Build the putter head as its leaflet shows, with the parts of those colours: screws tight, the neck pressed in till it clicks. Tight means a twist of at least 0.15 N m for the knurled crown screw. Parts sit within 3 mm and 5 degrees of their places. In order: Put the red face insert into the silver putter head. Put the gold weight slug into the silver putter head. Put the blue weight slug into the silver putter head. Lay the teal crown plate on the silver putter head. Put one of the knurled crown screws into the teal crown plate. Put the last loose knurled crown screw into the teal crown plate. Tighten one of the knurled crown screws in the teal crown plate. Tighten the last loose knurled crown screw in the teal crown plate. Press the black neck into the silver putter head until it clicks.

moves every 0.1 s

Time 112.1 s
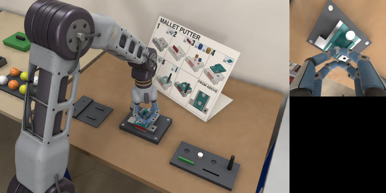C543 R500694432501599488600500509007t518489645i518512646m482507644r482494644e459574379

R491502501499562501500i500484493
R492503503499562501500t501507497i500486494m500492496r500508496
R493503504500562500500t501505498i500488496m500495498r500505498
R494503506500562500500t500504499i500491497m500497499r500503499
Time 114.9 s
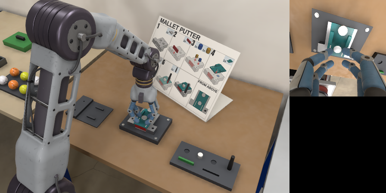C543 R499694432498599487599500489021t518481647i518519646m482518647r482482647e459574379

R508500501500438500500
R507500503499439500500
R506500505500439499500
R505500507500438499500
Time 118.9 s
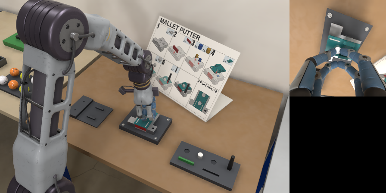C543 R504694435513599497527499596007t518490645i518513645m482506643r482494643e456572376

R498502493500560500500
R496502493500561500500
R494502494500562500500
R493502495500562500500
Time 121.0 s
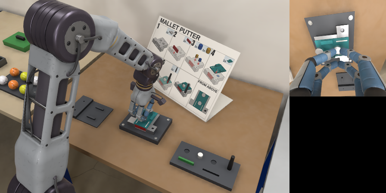C543 R496695438489599508445501417007t518490645i518512645m482506643r482494643e459573375

R500498500501498501500t501501499i500495498m500501500r500499500
R499497499501486501500t501494501i500503501m500509503r500491503
R498497497500472500500t500492501i500506501m500512503r500488503
R498498495500457500500i500508502
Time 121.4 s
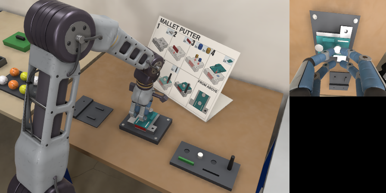C543 R496694438487599506462501407013t519485646i518514646m482512645r482488645e459573375

R499500493500447500500i500505501
R501500492500442500500
R502500493499440499500
R503500494499440499500
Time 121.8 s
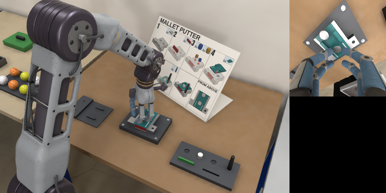C543 R496693434487599495540501408021t518481646i518519647m482518646r482482646e460574377

R504501494500440500500
R506500495500441500500
R507500497500441500500
R508500499500441500500
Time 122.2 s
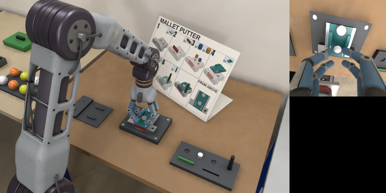C543 R499694432497599487598501481021t518481646i518519647m482518646r482482646e459574379

R508500500500440500500
R507500501500440499500
R507500503500441499500
R506500504500441499500
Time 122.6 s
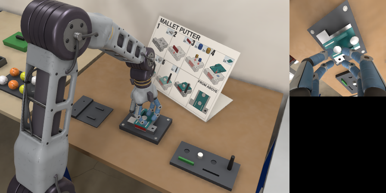C543 R502694433508599490579499561021t518481646i518519647m482518646r482482646e457573378

R505500506499441500500
R504499507499440500500
R503500508500441500500
R501499507501443500500
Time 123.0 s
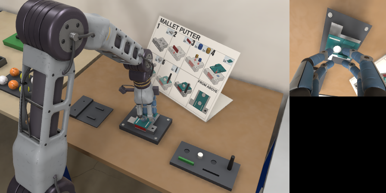C543 R504694436513599500506499600021t518481646i518519647m482518646r482482646e456572376

R499500507500445500500
R498500506500446499500
R497500506500447499500
R496500505500448500500
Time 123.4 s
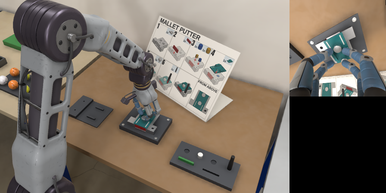C543 R503694439510599510434499576021t518481646i518519647m482518646r482482646e456571374

R495500504500449500500
R494500503500449500500
R493500502500448500500
R494501501500448500500
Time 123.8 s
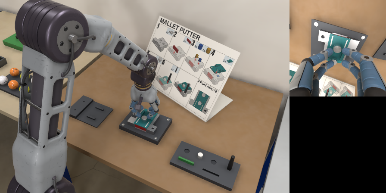C543 R500694440501599514401499512021t518481646i518519647m482518646r482482646e457571373

R494501500500454500500
R495501499500462499500
R497501499500477499500
R499500500500491500500
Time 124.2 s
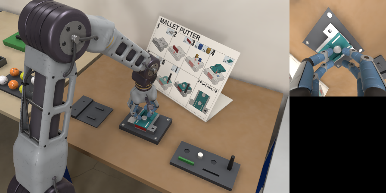C543 R498694440496599514406500467021t518481646i518519647m482518646r482482646e458572374

hold
hold
R500503500500501500500t500501500i500498500m500499500r500501500
R500505500500502500500t500504500i500495500m500496500r500505500
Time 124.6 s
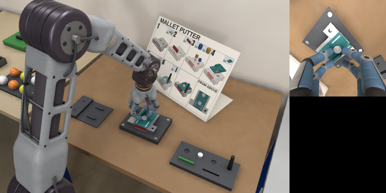C543 R498695440495599514405500467020t518482646i518518647m482518646r482482646e458572374

R501504500500504500500i500495500m500495500
R501502500500507500500t500504500i500494500r500505500
R502501500500517500500t500499500i500500499m500495500r500505500
R504501501500528500500m500495500r500505500
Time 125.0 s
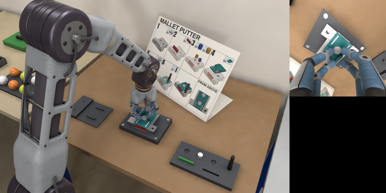C543 R499695440498599514401500485017t518483647i518516647m482512647r482488647e458572374

R505501500500540500500i500500499m500495500r500505500
R506501500500548500500m500495500r500505500
R506500498501551500500m500495500r500505500
R506500497501551500500t500501500i500498500m500499500r500501500
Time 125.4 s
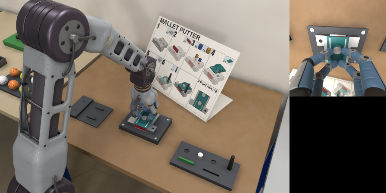C543 R502695440507599513413500550019t518482647i518517647m482508647r482494647e457571374

R505500496500552500500t500506498i500491497m500492496r500506497
R505501496500552501500r500507496
R504501495500553500500t500506498i500491497m500492496r500508496
R503501494500554500500t500506498r500507497
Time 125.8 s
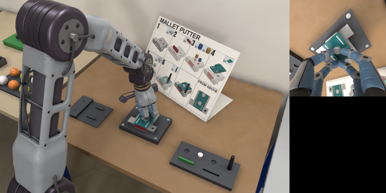C543 R504695437513599505471499596014t518484646i518514646m482506646r482495646e456572375

R501501493500556500500i500493498
R500501492500558500500
R498501492500559500500
R497502493500560500500
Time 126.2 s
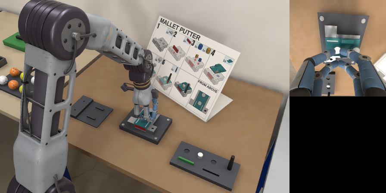C543 R503695434512599494551499586009t518488645i518512645m482506646r482495646e456572377

R495503493500560501500t500503499i500493497m500491496r500509496
R494503494500560501500t500504499i500492497m500489495r500510495
R493503495500560500500t500505499i500490497m500488495r500511495
R492502497499560500500t500505498i500489496m500487494r500513494
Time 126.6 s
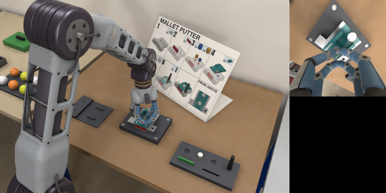C543 R500695432503599488598499518007t518489645i518512645m482506646r482495646e458573379

R492502499499560501500t501506498i500488495m500486493r500514493
R492503500500560501500i500486494m500485492r500515492
R492503502500558501500t501507497i500485494m500484492r500516492
R493503503500550501500t500508496i500484493m500482491r500517491
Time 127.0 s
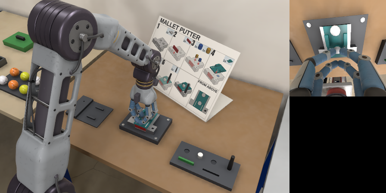C543 R497695433492599490579501439007t518489645i518512645m482506646r482495645e460574379

R495503503499539501500t500509496i500483492m500481490r500518490
R497503502499522500500t500510495i500482491m500480489r500520489
R499503501500508501500t500511495i500481491m500479489r500521489
R499503500500502501500t500512495i500479490m500478488r500522488
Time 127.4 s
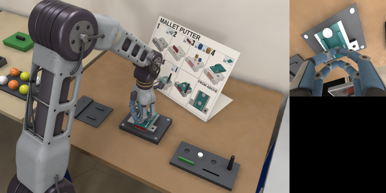C543 R496695434489599493560501420007t518489644i518512645m482506646r482495645e460574379

Rt500513494i500478489m500477487r500523487
Ri500477488m500476486r500524486
R499502500500501501500t501514493i500476487m500475485r500525485
R498502501500509501500t501515492i500475486m500474484r500526484
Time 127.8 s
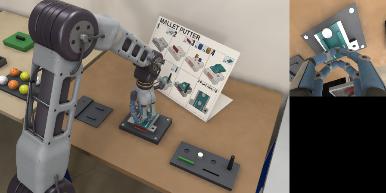C543 R496695434489599493559501419007t518489645i518512645m482506646r482495645e460574379

R497503502500519500500t500516492i500474486m500473483r500527483
R497503504500530500500t500517491i500473485m500472482r500528482
R498502505500537501500
R498502505500535501500
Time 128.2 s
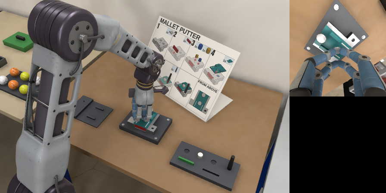C543 R496695435487599498517501402007t517489645i518512645m482505645r482496645e460574378

R499502504500527501500
R499502502500515501500
R499502501501506501500
hold
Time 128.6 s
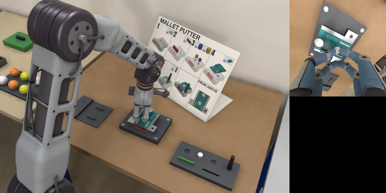C543 R496695436486599501499501400007t517489645i518512645m482505645r482496645e460573377

hold
R499502502500512501500
R499502504500523501500
R499502503500518501500
